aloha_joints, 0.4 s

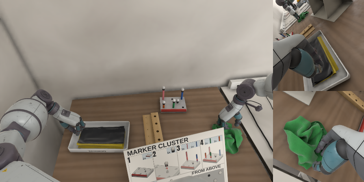R joints 92 62 -110 97 91 -49 -48, 575 -380 35, -7 -38 -92, 16 91 -38, 29, tips 21 33 153, 30 83 154, 6 83 155. L joints 83 50 -84 54 122 -80 -114, 726 454 105, 7 -1 -100, 30 95 1, 0, tips 20 -51 152, 31 -65 155, 6 -63 154. Torso joints 530. Base. Camera 28 240 931, 73 -14 -66, -24 -97 -6
[1.447, 0.876, -1.475, 0.950, 2.128, -1.401, -1.987, 0.00, 0.020, -0.051, 0.152, 0.031, -0.065, 0.155, 0.006, -0.063, 0.154, 1.597, 1.075, -1.925, 1.685, 1.588, -0.848, -0.838, 0.25, 0.021, 0.033, 0.153, 0.030, 0.083, 0.154, 0.006, 0.083, 0.155, 0.530, 0.000, 0.000, 0.000]

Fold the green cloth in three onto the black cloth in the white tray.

[1.447, 0.876, -1.475, 0.952, 2.128, -1.401, -1.986, 0.00, 0.021, -0.054, 0.152, 0.030, -0.063, 0.154, 0.006, -0.063, 0.154, 1.503, 1.140, -1.832, 1.636, 1.854, -0.767, -1.133, 0.29, 0.022, 0.032, 0.153, 0.030, 0.086, 0.155, 0.006, 0.086, 0.155, 0.530, 0.000, 0.000, 0.000]
